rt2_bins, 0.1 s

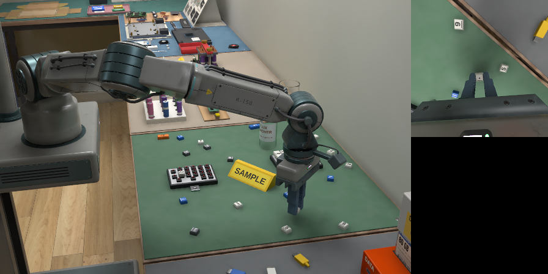R 597 -377 31, 0 0 -100, -73 -68 0, 16. Base. Camera 249 -1245 652, 15 88 -44, 98 -18 -2

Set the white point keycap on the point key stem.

0 119 135 132 128 128 135 230 128 128 128
